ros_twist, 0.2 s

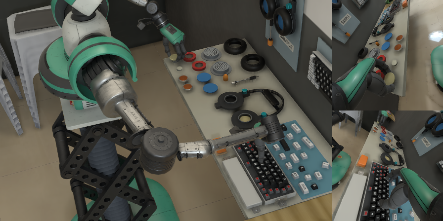R 446 -375 83, -1 1 -100, 34 94 1, 64, tips 15 7 125, 24 86 126, 7 86 126, -10 40 66, -22 39 59. L 367 293 27, 0 0 -100, -58 81 0, 34, tips 15 -21 124, 23 -70 125, 7 -70 126, -10 -40 61, -21 -39 55. Base. Camera -58 -1369 1249, 16 73 -66, 95 -29 -9

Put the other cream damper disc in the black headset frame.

right_twist: {linear: {x: 0.000, y: 0.000, z: 0.000}, angular: {x: 0.00, y: 0.00, z: 0.00}}
right_gripper: {position: 0.064}
right_thumb: {thumb_x: 0.000, thumb_y: 0.000, thumb_z: 0.000}
right_index: {index_x: 0.000, index_y: 0.000, index_z: 0.000}
right_middle: {middle_x: 0.000, middle_y: 0.000, middle_z: 0.000}
right_ring: {ring_x: 0.000, ring_y: 0.000, ring_z: 0.000}
right_little: {little_x: 0.000, little_y: 0.000, little_z: 0.000}
left_twist: {linear: {x: 0.030, y: -0.087, z: 0.113}, angular: {x: 0.00, y: 0.00, z: 0.00}}
left_gripper: {position: 0.019}
left_thumb: {thumb_x: 0.000, thumb_y: 0.000, thumb_z: 0.000}
left_index: {index_x: 0.000, index_y: 0.000, index_z: 0.000}
left_middle: {middle_x: 0.000, middle_y: 0.000, middle_z: 0.000}
left_ring: {ring_x: 0.000, ring_y: -0.004, ring_z: -0.005}
left_little: {little_x: 0.000, little_y: 0.000, little_z: 0.000}
cmd_vel: {linear: {x: 0.000, y: 0.000}, angular: {z: 0.00}}
